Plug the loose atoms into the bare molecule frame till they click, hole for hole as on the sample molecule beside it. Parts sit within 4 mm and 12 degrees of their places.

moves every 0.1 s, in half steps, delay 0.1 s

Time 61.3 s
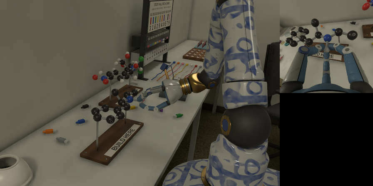C521 R508598481408540502531567567012t500487645i512508645m487508646e561503441

Rt500499499m499501499
Rt500499499i501501499m499501499
Rt500498499i502501499m498501499
Rt500498499i502501499
R506496501t500499500m499500500
R516492500t500498501i502501501m499501501
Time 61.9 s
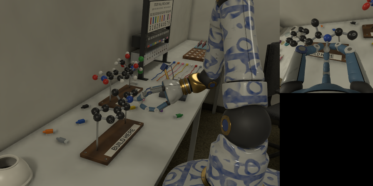C521 R508598481408540502531567567020t500483645i515510645m484510645e561503441

R525488502501500498500t500497502i503501502m499501502
R530486503504498493500t500497501m499501501
R536482514511498485500m499500501
R541480527517496477500t500498500m499500500
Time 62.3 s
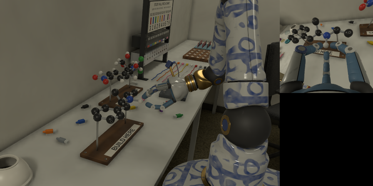C521 R514596482410543503533564569025t500480646i517510646m482511647e562501438

R541482542522492470500i501500500
R536482555527488465500
R532486564528486464500
R529490567528484464500
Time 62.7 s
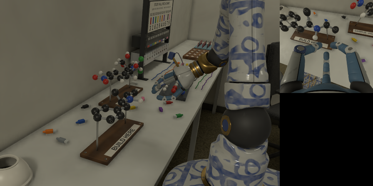C521 R523592492422562506540542582027t500479646i518511646m482511647e563497431

R523494569528482464500
R519496570528482464500
R514500569528480464500
R512504569529478466500
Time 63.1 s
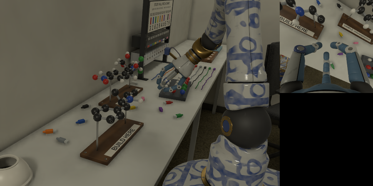C521 R529592508440579511535513593027t500478646i518511646m481511647e561498432

R510508568529478466500
R508510566527478467500
R506510567527476465500
R504514567527476465500
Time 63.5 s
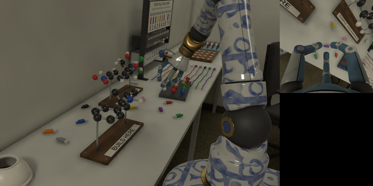C521 R532594523459589520517486598027t500478646i518511646m481511647e556501438

R502516567527476465500
R501518565525476465500
R501520565525476465500
R501522565527476465500
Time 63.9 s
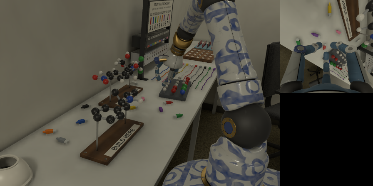C521 R533597538479593531492467594027t500478646i518511646m481511647e550506444

R501526565526476463500
R501528564524478461500
R501532564524480461500
R501534565524482461500
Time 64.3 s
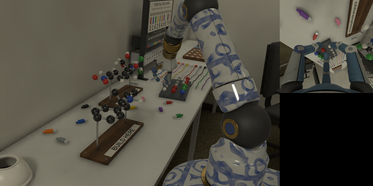C521 R534602554498589545465457583027t500478646i518511646m481511647e541514450

R501538565523484459500
R501542565523484458500
R502542559522488462500
R504540552519492467500
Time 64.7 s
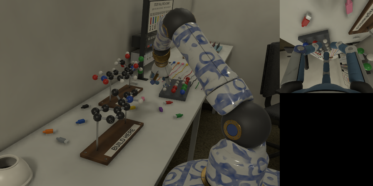C521 R535610569516578560442458570027t500478646i518511646m481511647e529527456

R505536540514494474500
R507530527510498481500
R506518515505500488500
hold
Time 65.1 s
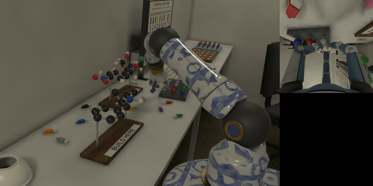C521 R537616578527569567433463565027t500478646i518511646m481511647e520541460

R502502500
hold
hold
R500500500
R502502500
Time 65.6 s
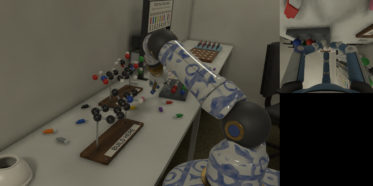C521 R537617578528568568433464564027t500478646i518511646m481511647e519543460

R507504496
R511506495
R510510500
R509514504
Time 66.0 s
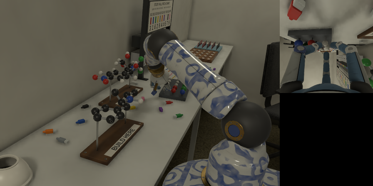C521 R539618577528568568433464564027t500478646i518511646m481511647e519543460

R509516510
R508516515
R507514513
R504508509
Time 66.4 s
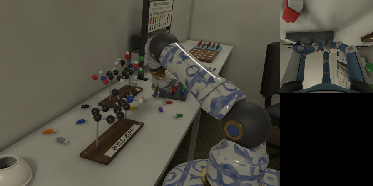C521 R541621580528568567433464565027t500478646i518511646m481511647e521546462

R501504506
R501502504
hold
R502500500
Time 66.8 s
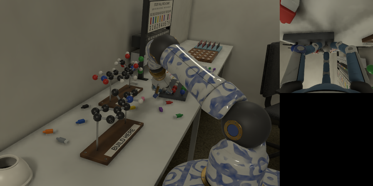C521 R541622581528568568433464565027t500478646i518511646m481511647e522548464

Rt500503500i496498500m504498500
Rt500504500
Ri496498500m504498500
Rt500504501i496498500m504497500
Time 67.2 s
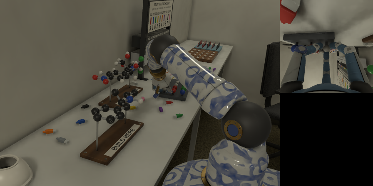C521 R541622581528568568433464564021t500481646i515509647m484509647e522548464

Rt500504501i496498500m504497500
Rt500504500i496497500m505497500
Rt500502499i498498499m503499499
Rt500507496i492495495m509495494
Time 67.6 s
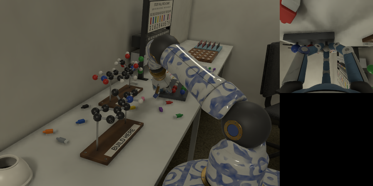C521 R541622581528568568433464564015t500484647i513508647m487508648e522548464

Rt500511494i486492491m515491490
Rt500513493i483491489m517490489
Rm516491491
Rt500512494i485491491
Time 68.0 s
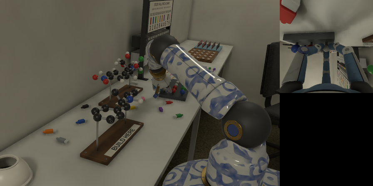C521 R541622581528568568433464564012t500486646i512507646m488507646e522548464

Rt500510495i486492492m514492492
Rt500508496i490494494m511494494
hold
R500496500
R500486500
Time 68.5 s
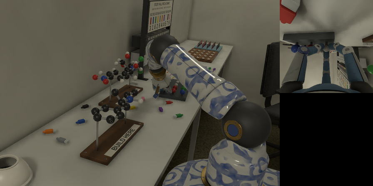C521 R541622581528568568433464564013t500485646i512507646m488507646e522548464

R500474498500500502500
R499464496499498506500
R499458488495496515500
R499454469490494527500
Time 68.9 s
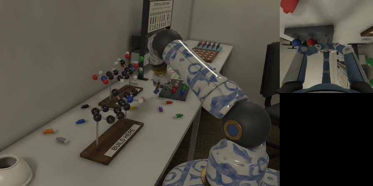C521 R541616580525570568433462564013t500485646i512507646m488507646e523543463

R498454451486496536500t500509496i487492493m513493493
R495458437481498542500t500511495i486492492m514492492
R491466428478498546500t500512494i484491490m516491490
R490474422474502547500i484491491
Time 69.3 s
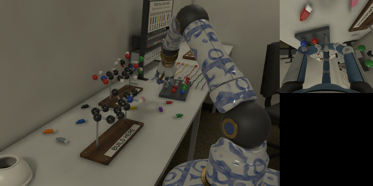C521 R539608569502580560444451567013t500486646i512507646m488507646e539524459

R490482422472506548500m516491491
R488492423472508546500
R490496422471510544500
R490500422471512544500
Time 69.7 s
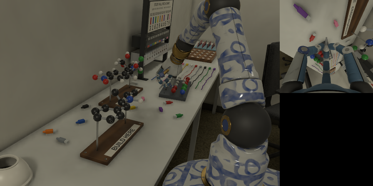C521 R536604551476586545465449579012t500486646i512507646m488507646e557512453

R488504423469512542500
R488508423467514541500
R488510423467514541500
R486512423469514540500
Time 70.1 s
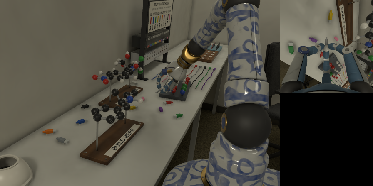C521 R532605533454584530488461591012t500486646i512507646m488507646e568508449

R486514423469516540500
R484516424467516541500
R484516424466514539500
R482516424466512539500
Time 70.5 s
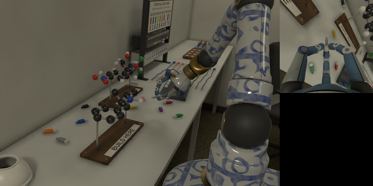C521 R528608516434572519509482598012t500486646i512507646m488507646e576507447

R479518423466512539500
R479518423464512539500e529520518
R478518425465510541500
R476518426467508541500
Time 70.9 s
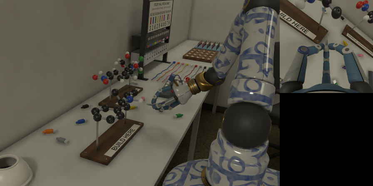C521 R523611499416554510519512597012t500486646i512507646m488507646e583509449

R474516426469506540500
R470514427469504540500
R468512427469500540500
R465508430471496542500t500510495i486492492m514493492
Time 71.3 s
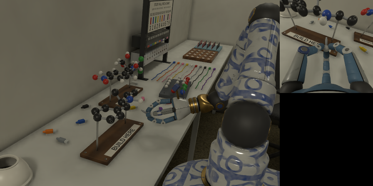C521 R516614483404527504515540590012t500486646i512507646m488507646e592519456

R464504435473494541500t500512494i485491490m516492490
R464498443477492541500
R464492455482492535500t500510495i486491492m514492492
R471488472488492526500t500508496i489494494m511494494
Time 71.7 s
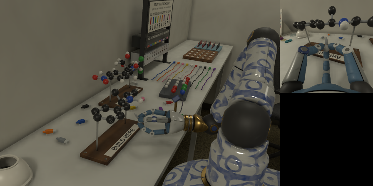C521 R508613469400496498496559581012t500486646i512507646m488507646e598537467

R480488484492492518500
hold
hold
R500500500
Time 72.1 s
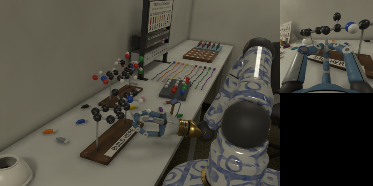C521 R504610466401485494486562578013t500485646i512507646m488507646e598546471

hold
R498498500
R496496499
R494494499502498501500
R494494499
R496494501
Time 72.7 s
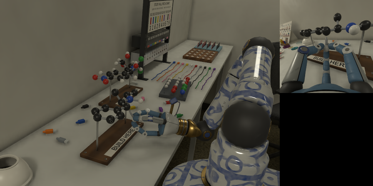C521 R504610466401485493485561578013t500485646i512507646m488507646e597545471

R496494501
R496494501
R496494499
R496494499
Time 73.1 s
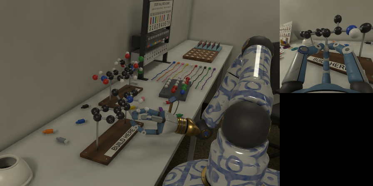C521 R503609466401485493485561578013t500485646i512507646m488507646e597544471

hold
hold
R496494501
R490488502t500515492i481489487m519490488
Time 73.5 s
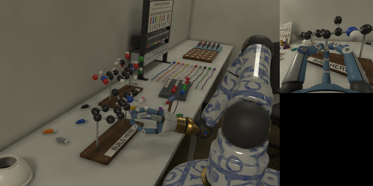C521 R502608466401485493485561578013t500485646i512507646m488507646e596544471

R488486501t500524485i471482476m531483476
R486484501t500531478i465477465m539478462
Rt500533475i462476460m542476457
R488488503t500534473i461475457m543475454
